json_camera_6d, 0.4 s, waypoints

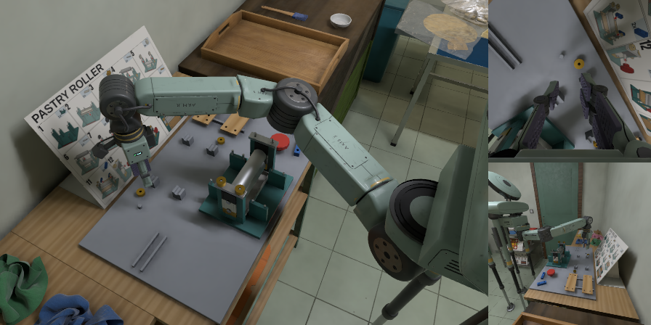R -247 29 923, 0 64 77, -46 -68 57, 34. Camera 845, 0 -63 -77
{"arm": {"position": [-0.247, 0.029, 0.923], "rotation": [-0.888, 0.357, -0.290, -0.460, -0.684, 0.567], "gripper": 0.034}}

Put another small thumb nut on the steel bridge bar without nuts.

{"arm": {"position": [-0.275, 0.055, 0.967], "rotation": [-0.680, 0.568, -0.465, -0.734, -0.526, 0.431], "gripper": 0.034}}
